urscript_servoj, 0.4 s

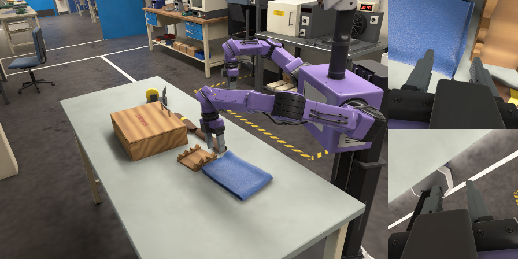R joints 149 77 52 121 -25 -126 87, 393 -328 1051, 0 0 -100, 0 -100 0, 40. L joints 113 7 65 69 -26 -110 121, 539 36 968, -10 17 -98, 52 -83 -20, 60. Torso joints 703. Base. Camera 696 1090 1644, -6 -87 -48, -99 11 -8
servoj([2.6057, 1.3466, 0.9051, 2.1143, -0.4388, -2.2068, 1.5109]) # right
rq_move(146) # right
servoj([1.9709, 0.1183, 1.1306, 1.1995, -0.4525, -1.9226, 2.1180]) # left
rq_move(92) # left
set_torso([0.703])
set_base([0.000, 0.000, 0.0000])

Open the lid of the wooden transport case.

servoj([2.0073, 0.2191, 1.1571, 1.3248, -0.5128, -1.8244, 2.1002]) # left
set_base([0.000, 0.000, -0.0006])
